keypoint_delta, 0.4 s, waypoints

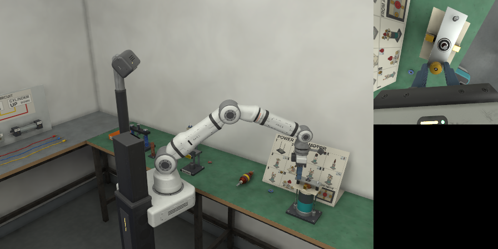R 538 884 1442, 0 100 0, -25 0 -97, 34. Base. Camera 1899, -1 38 92, 100 3 0

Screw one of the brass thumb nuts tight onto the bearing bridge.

R500500500491499467508500533 B500500500
